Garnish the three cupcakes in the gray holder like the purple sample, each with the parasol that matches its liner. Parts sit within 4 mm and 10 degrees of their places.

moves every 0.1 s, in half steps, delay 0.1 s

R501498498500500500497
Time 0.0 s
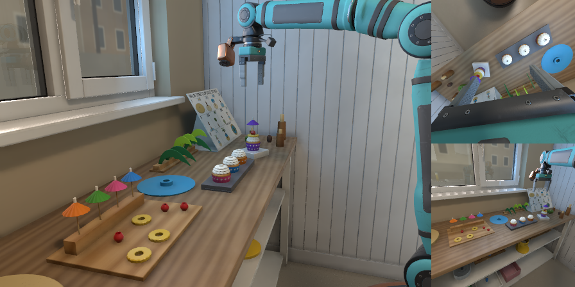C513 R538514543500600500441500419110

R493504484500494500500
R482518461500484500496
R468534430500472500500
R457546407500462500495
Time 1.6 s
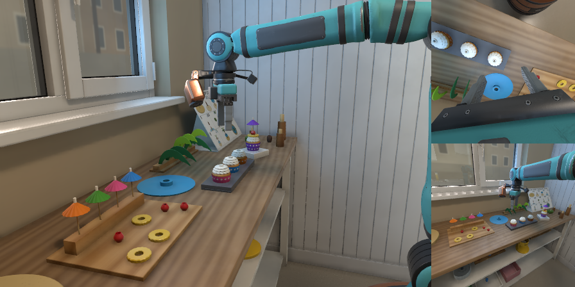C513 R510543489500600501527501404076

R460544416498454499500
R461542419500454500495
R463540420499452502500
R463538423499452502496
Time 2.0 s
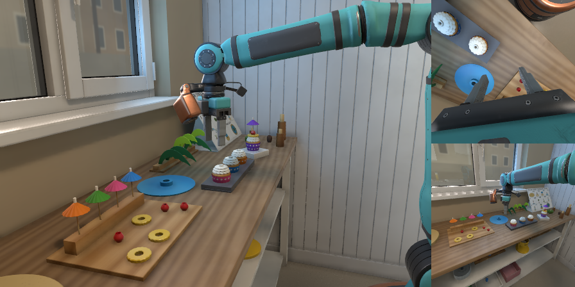C513 R502552472500600501556501417067

R464536426497452501500
R466536427497454501497
R466536427499456502500
R464540421499460502500
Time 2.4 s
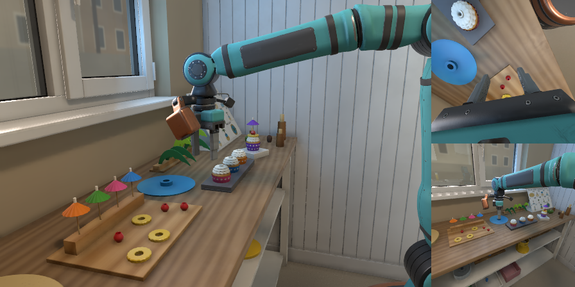C513 R496558461500600500575500434060

R457544410500468500500
R450550398500476500500
R446554391500482500500
R445554388499482502500
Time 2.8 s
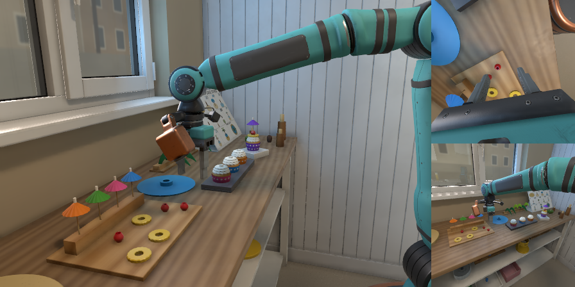C513 R488567445500600501586500449060

R446554386497482501500
R444554385497480501500
R449550393497478501500
R453542405499478502500
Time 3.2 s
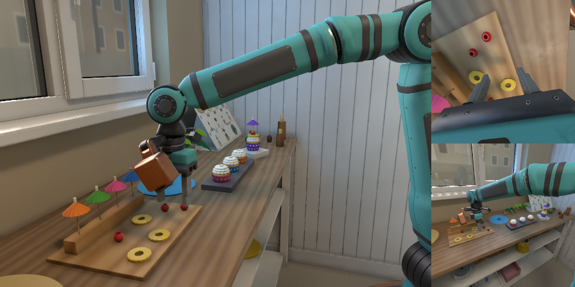C513 R478577425500600500591500459060

R466528429499482502500
R479516454499488502500
R492506479
R498500492500496500500
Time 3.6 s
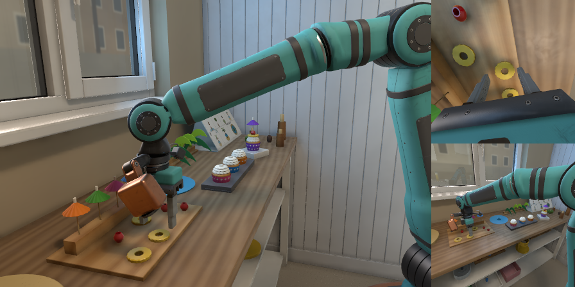C513 R472582413500600500595500469060

R501498498
hold
hold
hold
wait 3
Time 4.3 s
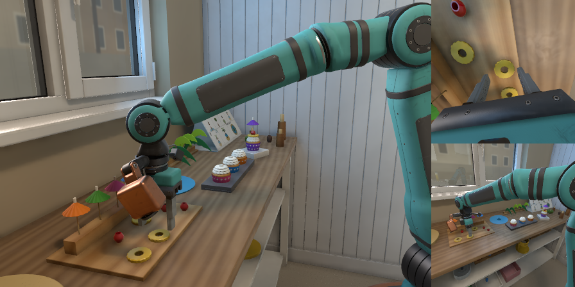C513 R472582412500600500596500470060

R504496500
R504494500
hold
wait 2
R504512500500500500497
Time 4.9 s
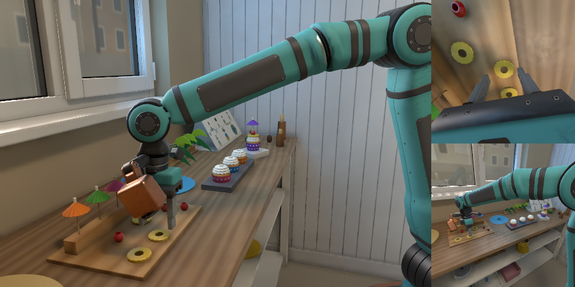C513 R472582412500600500596500470060

R507528500
R507536500
R506530499
R503514499499500502500
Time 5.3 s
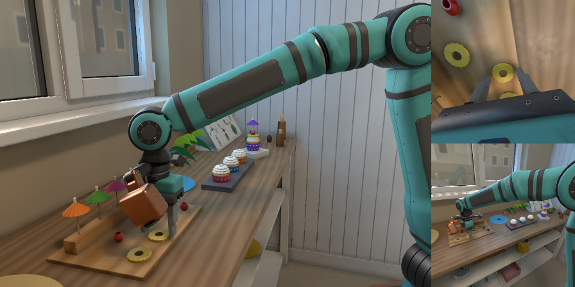C513 R473587412500600500596500470057

hold
R503498502
R503498502500500500497
R502498501500500500496
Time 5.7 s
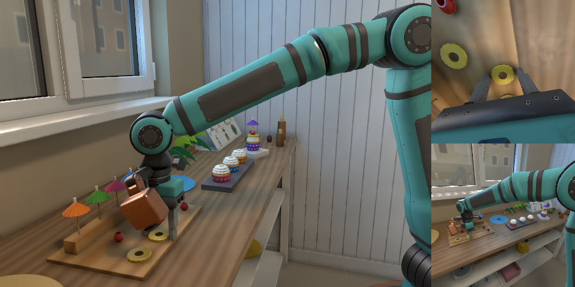C513 R473588412500600500596500470057

hold
R503496499500500500497
hold
R503496499500500500497
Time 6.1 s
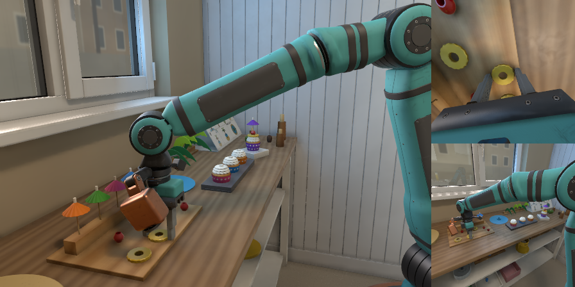C513 R473589412500600500596500470050

hold
R502496501500500500497
hold
hold
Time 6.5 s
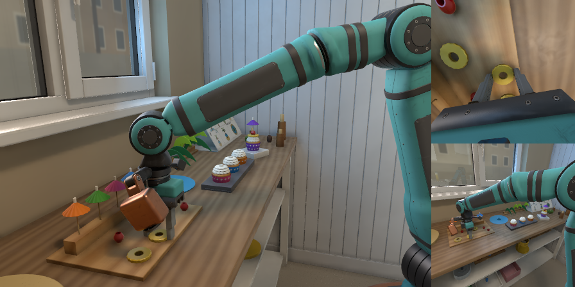C513 R473588412500600500596500470046

hold
R503498499500500500497
R503498499500500500496
R503498499500500500508
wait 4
R508480517
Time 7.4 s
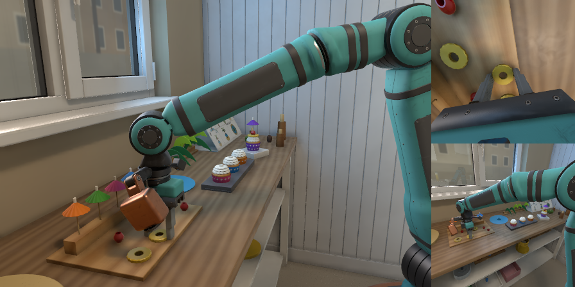C513 R473588412500600500596500470044

R517462537
R529448570
R539450595
R546458616
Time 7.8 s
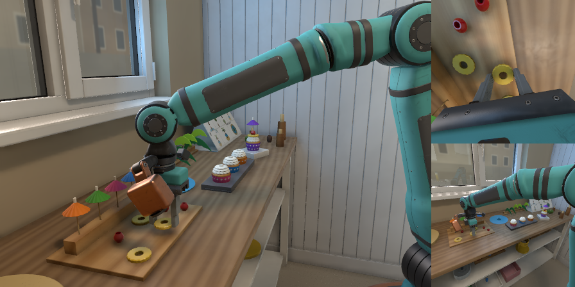C513 R476583420500600500596500470044

R549464622
R549468622
R550470623
R550472623
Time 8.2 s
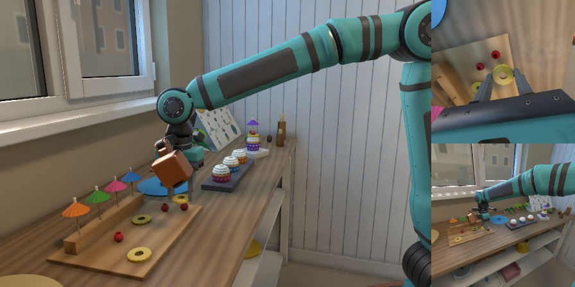C513 R484577440500600499596500470044

R550472623
R549474625
R549474625
R551476626
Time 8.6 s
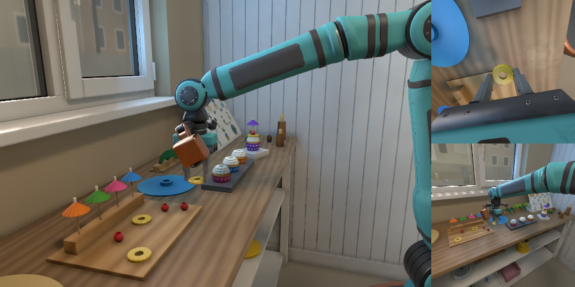C513 R492573462500600499596500470044

R551476626
R551478626
R549478625
R549480625
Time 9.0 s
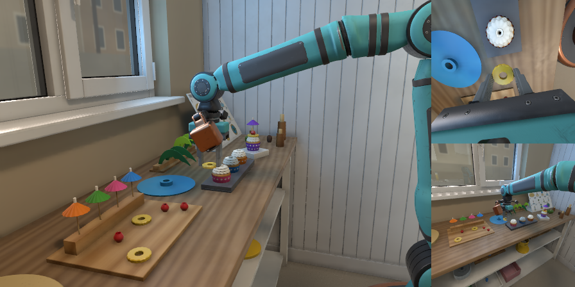C513 R501569484500600499596500470044

R549480625
R551482626
R551484626
R551486626
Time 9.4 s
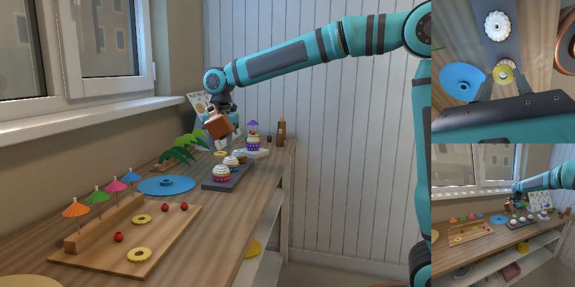C513 R509566505500600499596500470044

R551486626
R550490628
R548494624
R542498611
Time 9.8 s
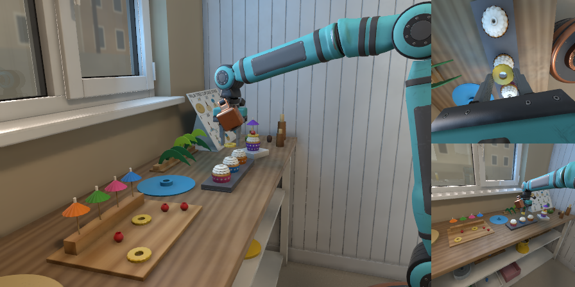C513 R518564527500600499596500470044

R535502591
R526502561
R515502536
R508500514
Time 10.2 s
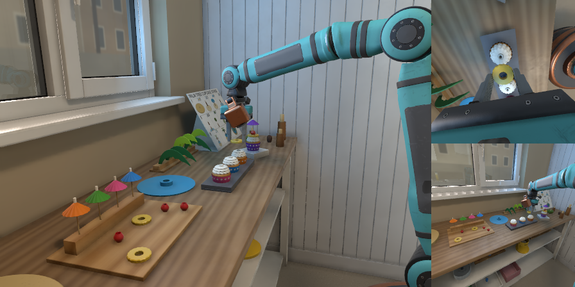C513 R524565542500600500596500470044

hold
R500498500
hold
hold
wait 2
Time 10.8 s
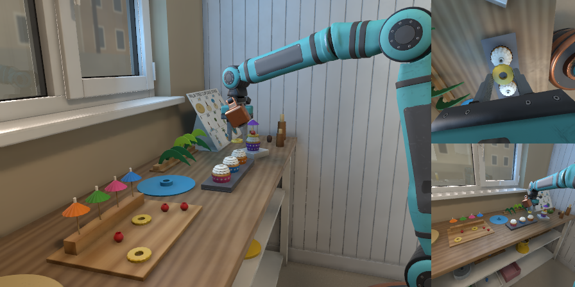C513 R524565544500600500596500470044

hold
hold
R500498496
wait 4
R506506513
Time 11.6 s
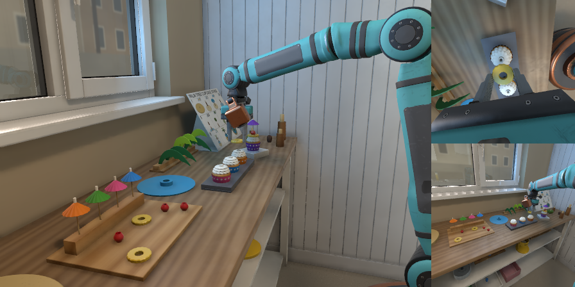C513 R524565543500600500596500470044

R511516528
R511526531
R508530521
R504530509
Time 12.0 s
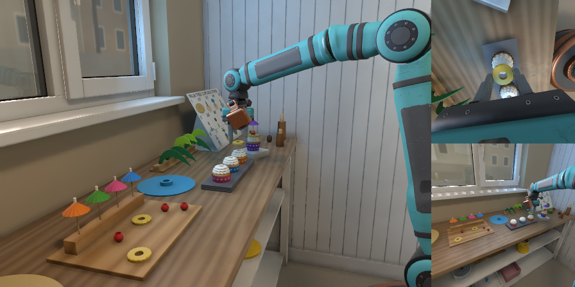C513 R525568548500600500596500470044

R503528502
R503524499
R501516498
R501508498
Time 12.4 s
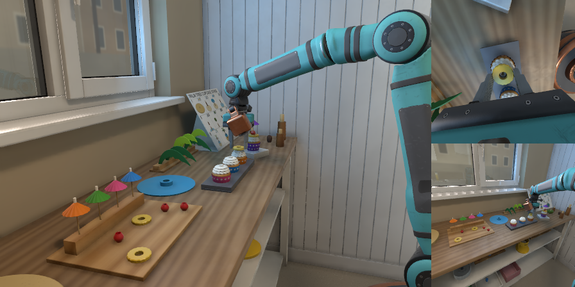C513 R526573548500600500596500470044

hold
hold
R501498498
hold
R501498498499500502516
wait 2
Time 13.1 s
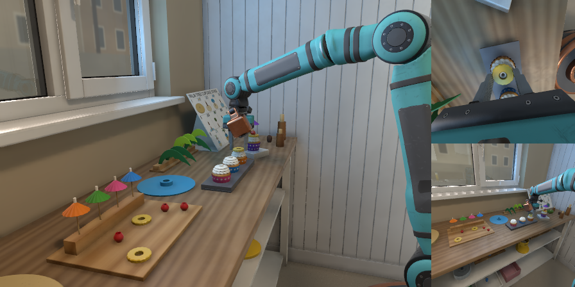C513 R526574548500600500596500470044

hold
hold
hold
R499494497
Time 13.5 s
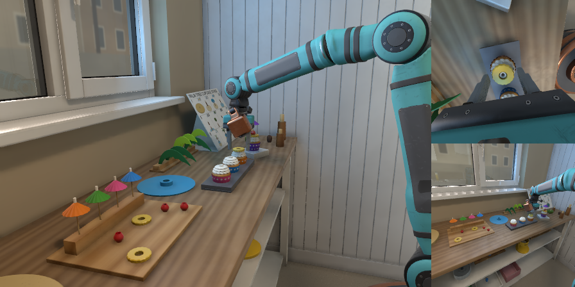C513 R526574548500600499596500470060

R495480485
R490464468
R477462431
R465472401
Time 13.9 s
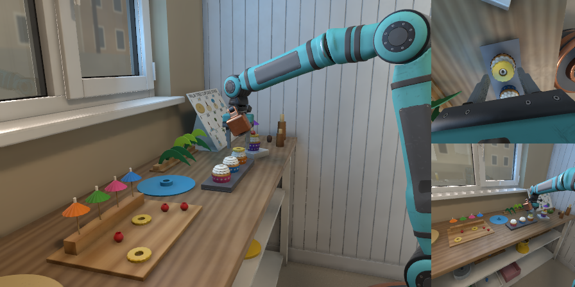C513 R525572546500600499596500470060

R453490379
R452498373
R452502373500500500500
R453504372
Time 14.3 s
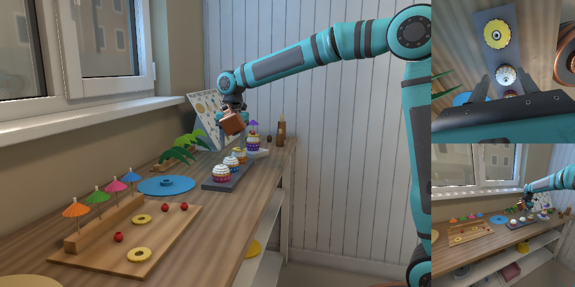C513 R518569528500600500595500470060

R453504372
R453506372
R453508372
R452510373
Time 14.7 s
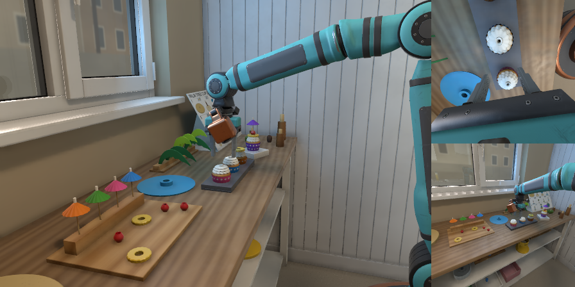C513 R508570503500600500595500470060

R453510372
R453510372
R453510372
R452510373
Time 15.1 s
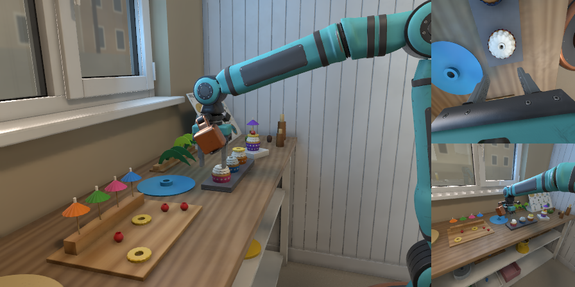C513 R501572484500600500595500470060

R452512373
R452512373
R454512374
R454510374
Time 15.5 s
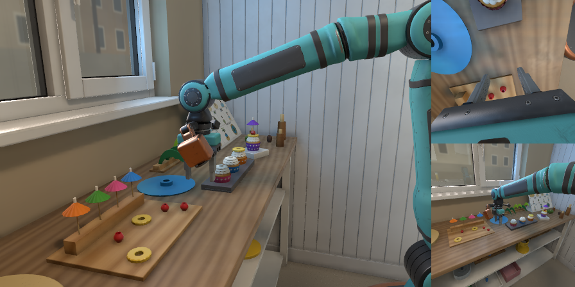C513 R492575462500600501595500470060

R454510374
R452510373
R452512373
R452512373
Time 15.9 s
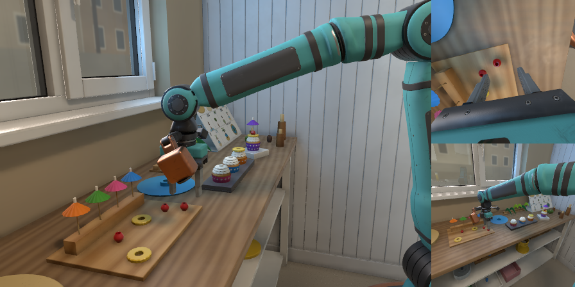C513 R484577440500600501595500470060

R455512373
R454512374
R454512374
R454512377
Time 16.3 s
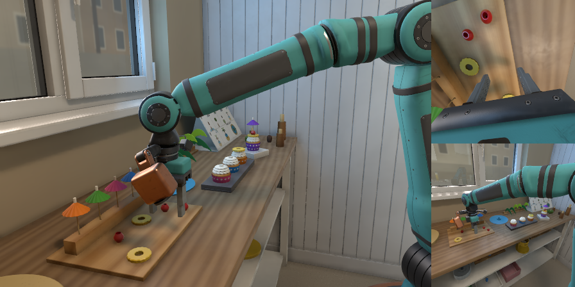C513 R476579418500600500595500470060

R458510389
R466508408
R478504437
R489502465
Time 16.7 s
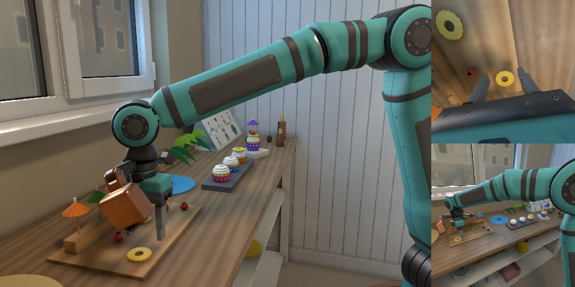C513 R467582396500600500595500470060

R498498485
R500498496
hold
hold
